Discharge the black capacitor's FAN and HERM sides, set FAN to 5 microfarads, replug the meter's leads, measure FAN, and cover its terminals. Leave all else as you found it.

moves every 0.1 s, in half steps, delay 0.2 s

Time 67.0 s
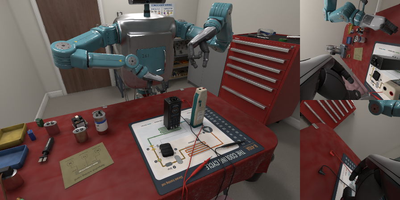C530 R510597430517597481597487519009t517530607i518564608m506543574e412537412 L546546397509585448599500515010t515471625i515436625m506457574e597539475

R536532532481468509500e576498483
R532540526483472509500e568504489
R525566520490482505500e552534501
R518578516
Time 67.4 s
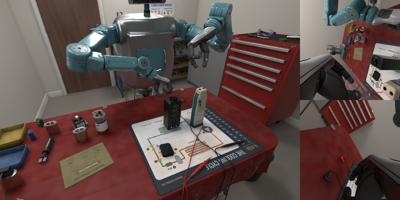C530 R517603436515595472592497540009t517530607i518564608m506543574e424538408 L546545397509585448599500515010t515471625i515436625m506457574e597539475

R508548509500498500500
R501514502
hold
hold
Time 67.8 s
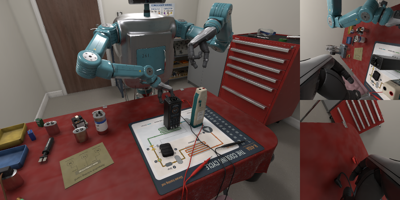C530 R521615438515594470589500545009t517530607i518564608m506543574e432546409 L546546397509585448599500515010t515471625i515436625m506457574e597539475

R502520501
R504538501
R504534501
R502518501
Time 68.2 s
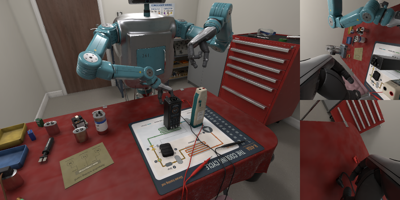C530 R521619438515594470589500545009t517530607i518564608m506543574e432549410 L546546397508585448599500515010t515471625i515436625m506457574e597539475

R500510500
R500508500
R500506500
hold
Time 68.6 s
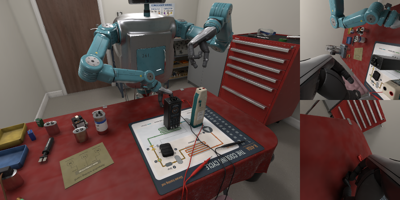C530 R521622438515594470589500545009t517530607i518564608m506543574e433551410 L546546397508585448599500515010t515471625i515436625m506457574e597539475

hold
Rt500505500i500495501
hold
Ri500495500
Ri501495500
Ri501495500
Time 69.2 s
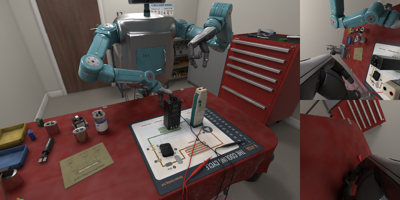C530 R522622439516594470589499545004t517533607i518561608m506543574e433551410 L546546397508585447599500515010t515471625i515436625m506457574e597539475

Rt500502499i500495500
Rt500502500i500495501
Rt501498500i499500500
Rt501501499i501498499m500500499
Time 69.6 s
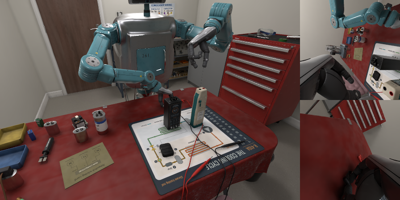C530 R522622439516594470589500545000t517535606i519555608m506543574e433551410 L546546397508585447599500515010t515471625i515436625m506457574e597539475

Rt501504497i501496497m500500497
Rt501506497i501494497
Rm500500497
R499496498t501506498i501494498m500500497
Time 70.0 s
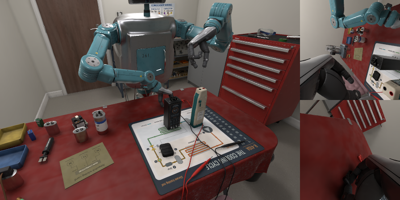C530 R522622438516594470589500545000t518536606i519554607m506543573e433551410 L546546397508585448599500515010t515471625i515436625m506457574e597539475

R499484498m500500497
R501470496502508499500t500505498i501495498m500500497
R505462491510520495500t500503499i500497499m500500497
R506460487515530492500t500502499i500498499m500500497
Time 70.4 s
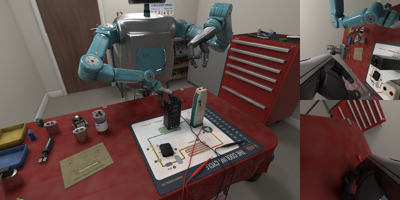C530 R521620438515594470590500544000t518537606i519553607m506543569e432550410 L546546397508585448599500515010t515471625i515436625m506457574e597539475

R507458485517534491500
R507456485517534491500m500501498
R507456485516532490500t500503499i500497498m500501499
R505458485516532490500e485502502
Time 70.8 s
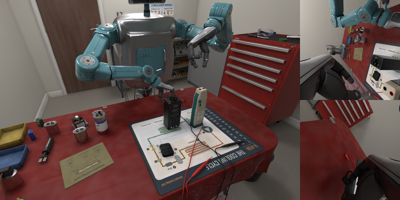C530 R522612436515596476596492526000t518536606i519553608m506543566e428551411 L546546397508585447599500515010t515471625i515436625m506457574e597539475

R505456485517534491500e489500501
R505456485517534491500
R505458485517534491500
R506458487517532491500
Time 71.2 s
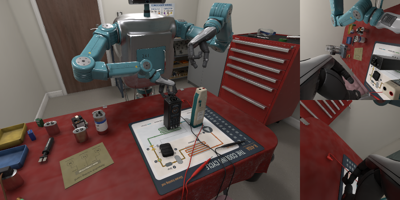C530 R524602433517597486598482497000t517536606i519553608m506544565e424552412 L546546397508585448599500515010t515471625i515436625m506457574e597539475

R507458485516532490500
R505460485516534490500
R505460485517534491500
R507462485517532491500
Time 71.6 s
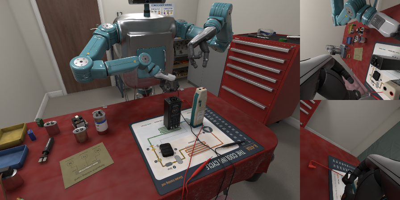C530 R525593430522597493593477470000t517536606i519553608m506544565e424553412 L546546397508585447599500515010t515471625i515436625m506457574e597539475

R507464485517532493500e513498498
R505464483516532490500e511496497
R506462481517530486500
R508462480518528482500
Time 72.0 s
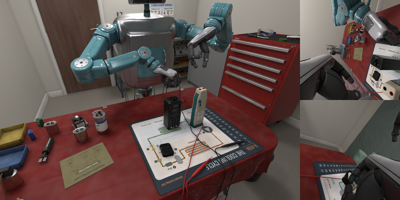C530 R526585427527596499582477449000t517536606i519553608m506544565e425553412 L546546397508585448599500515010t515471625i515436625m506457574e597539475

R509460478519524479500
R510460474518522476500
R509462471518520474500
R511466472519520472500
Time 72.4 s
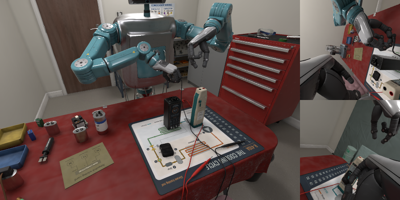C530 R528576422542591506565475428000t517536606i519553608m506544565e424554413 L546546397508585448599500515010t515471625i515436625m506457574e597539475

R511470470519522472500
R513474471518522474500
R515478471518520474500e500518508
R517484470519520472500t501503499i501496498e503520509
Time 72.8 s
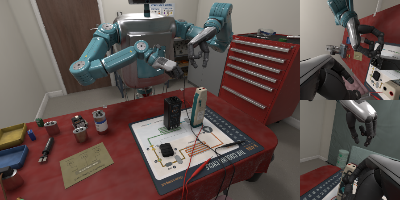C530 R531568416560579510547475415000t517536606i519553608m506544565e423558415 L546546397508585447599500515010t515471625i515436625m506457574e597539475

R521488465519520472500e507526512
R526492462521518473500
R531498461521516473500
R533506460523516473500t500504499
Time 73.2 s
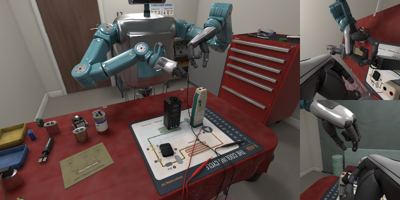C530 R536564409576564510529480407000t518536606i519553608m506544565e424563417 L546545397508585447599500515010t515471625i515436625m506457574e597539475

R536510459523516473500i501495497m500500499
R537512459523518473500t501505498
R537514459523518473500t501506497i501494496m500501498
R529512467517514480500t501507497i501493496
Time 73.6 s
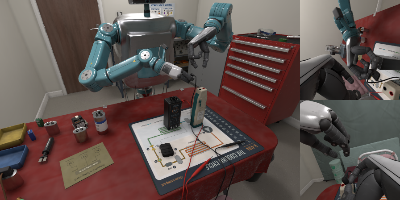C530 R544565400588546510515492401000t518536607i519553608m506544564e430571422 L546546397509585448599500515010t515471625i515436625m506457574e597539475

R513506483507506490500i501493495e512510508
Rt501505498i501494496
Rt500503499i500496497
Rt500502499m500499501
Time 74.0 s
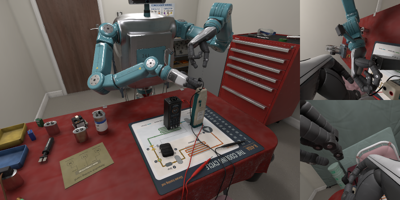C530 R549566394594534507507501400000t518537606i519553608m506545563e434575424 L546545397509585447599500515010t515471625i515436625m506457574e597539475

L502512499501498504500
Rm500499502 L506532495501496511500
Ri501497498 L508544494502494515500
L508544494502494513500
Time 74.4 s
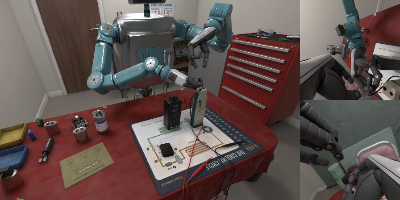C530 R549566394594534507507500400000t518536606i519553608m506544563e434575424 L546547397507585448599502516010t515471625i515436625m506457574e598542476

L504536495500496508500
L501524498
L500516500499500502500
L501514498
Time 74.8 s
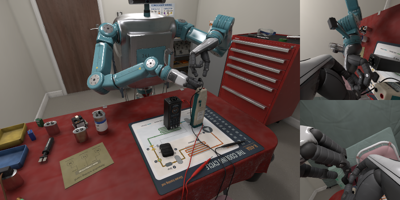C530 R549566394594534507507500400000t518536606i519553608m506544565e434575424 L547555395502586449598509520010t515471625i515436625m506457574e598547478

L501510498
hold
hold
hold
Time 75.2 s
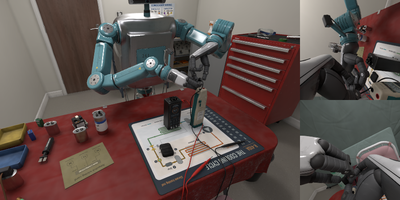C530 R549566394594534507507500400000t518536606i519553608m506544565e434575424 L547558395501586449597510520010t515471625i515436625m506457574e598549479

Lt500494500i501504500
hold
Lt500494500i501505500
Lt500495500i500504500
Lt500500499i500504500
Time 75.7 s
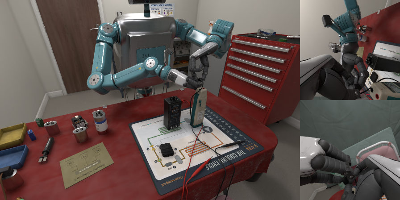C530 R549566394594534507507500400000t518536606i519553608m506544565e434575424 L547558395501586449597510520004t515467625i516439625m506457574e598549479

Li500505500
Lt500494498i500504498
Lt501481495i502513495m500500497
Lt503471489i504521489
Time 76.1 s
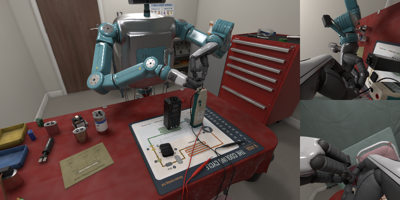C530 R549566394594534507507500400000t518536606i519553608m506544565e434575424 L547558395501586449597510520002t515467624i516443626m506457574e598549479

Lt504471488i505525488m500500497
Li505526487m500500497
Lt503480492i502519492m500500497
Lt503487496i502512496m500500497
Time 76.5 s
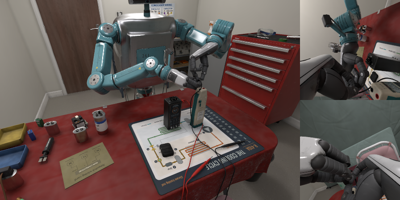C530 R549566394594534507507500400000t518536607i520553607m506544565e434575424 L547558395501586449597510520000t515462624i517443625m506456571e598549479

Lt503488496i502511496m500500497
Lm500500497
Ri500499499m500500501 Lm500500497
Rt500500499i499504500m500499504
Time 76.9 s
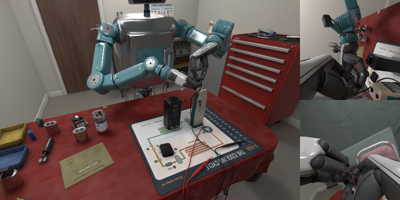C530 R549566394594534507507500400000t518536607i520553607m506544565e434575424 L547558395501586449597510520000t515463624i516443625m506456568e598549479

Rt500495500i499509501m500500506 Lm500500497
Rt500494501i498510501
Rt500494501i499510500m500501504
Rt500497500i499507500m500500504 Lm500499499
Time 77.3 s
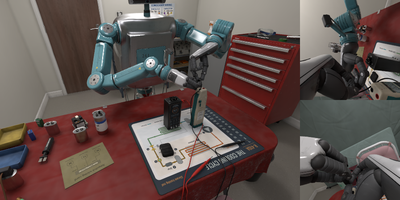C530 R549566394594534507507500400002t518534606i519558608m506544569e434575424 L547558395501586449597510520000t515463624i516443625m506456564e598549479

Ri499505500
hold
R490500499
R473502498i499500500
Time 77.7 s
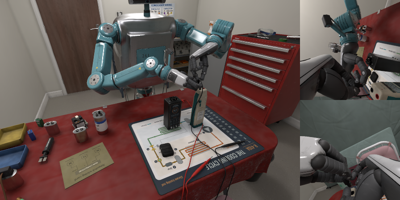C530 R549566394594534507507500400010t518530607i518566608m506544573e434575424 L547558395501586449597510520000t515463624i516443625m507455563e598549479

R461502499i500498500
R458502502i500497500
R462504509496498505500
R468504522489492515500
